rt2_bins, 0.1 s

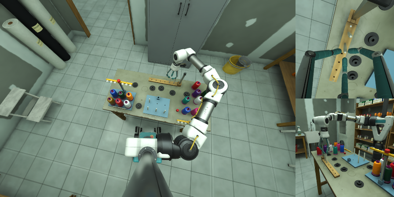R 667 -224 129, 0 1 -100, -93 38 0, 22, tips 0 -17 199, 15 9 200, -15 9 200. Base. Camera 74 -6 1037, 36 2 -93, 3 -100 0

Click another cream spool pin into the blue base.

0 128 128 115 128 128 128 223 128 128 128 128 128 128 128 128 128 128 128 128
